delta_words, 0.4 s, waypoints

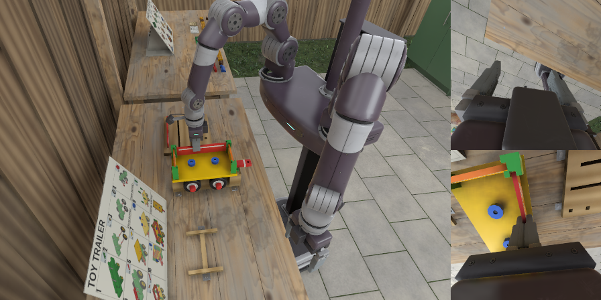R -91 781 834, 1 100 1, -17 -1 99, 5. L 219 712 378, 0 100 0, -41 0 91, 94. Base. Camera 1693, 2 69 72, 100 -3 0

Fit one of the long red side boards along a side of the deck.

R down 4 tipaway 0 open 25 L right 1 open 1 B500500500
